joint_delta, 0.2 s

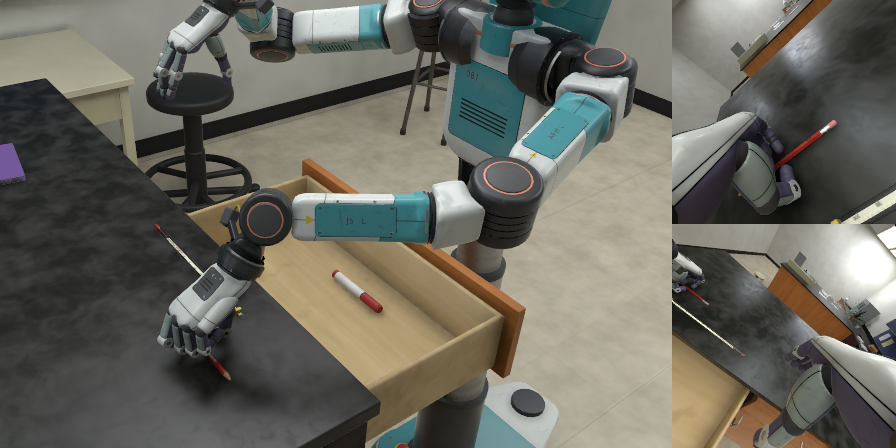R joints 65 52 -32 113 60 -103 38, 513 -269 1313, 0 0 -100, 100 0 0, 93, tips 15 -10 122, 21 103 119, 4 105 123, -13 105 119, -28 101 98. L joints 78 20 -80 58 53 -60 44, 725 108 1101, 0 0 -100, -100 0 0, 6, tips 17 -30 104, 18 -65 104, 6 -36 86, -9 -31 78, -18 -32 70. Torso joints 576. Camera 1047 801 1810, -52 -65 -55, -80 60 4

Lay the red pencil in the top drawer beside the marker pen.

R500499500499500500499500 L497497499495500502498501t500499499i500499501m499500500r500500500l500500501
